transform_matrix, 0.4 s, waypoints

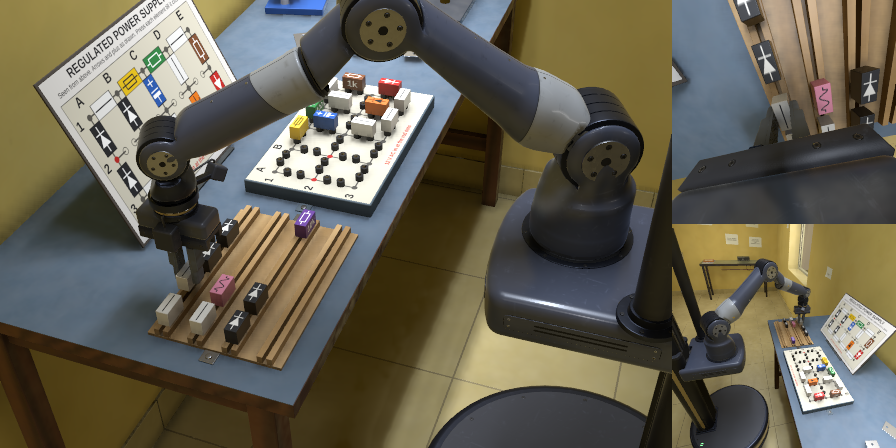R 593 251 34, 0 -1 -100, -100 2 0, 19. Base. Camera 6 1090 909, 30 -72 -62, -94 -35 -4
matrix: -0.019 -1.000 0.000 0.593 -1.000 0.019 -0.006 0.251 0.006 0.000 -1.000 0.034; gripper: 0.019
base: 0.000 0.000 0.000

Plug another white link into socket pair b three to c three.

matrix: -0.019 -1.000 -0.001 0.583 -1.000 0.019 -0.006 0.224 0.006 0.000 -1.000 0.097; gripper: 0.010
